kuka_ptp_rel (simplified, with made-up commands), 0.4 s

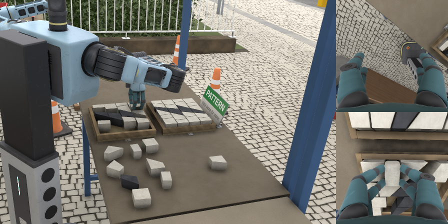R joints 69 21 -85 91 -110 88 14, 449 -28 906, 0 0 -100, -55 -83 0, 27, tips 19 -20 131, 19 22 131, -19 22 131, -19 -21 131. L joints 107 96 -93 122 -84 103 -63, 352 405 1090, 0 0 -100, 0 -100 0, 112, tips 19 66 131, 19 -66 131, -19 -66 131, -19 66 131. Torso joints 754. Base. Camera -761 -1058 1646, 74 52 -44, 60 -80 7

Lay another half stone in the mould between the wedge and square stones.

R: PTP_REL {A1 -0.05, A2 0.20, A3 -0.04, A4 0.36, A5 -0.03, A6 0.00, A7 0.17}
R: GRIP(12.1)
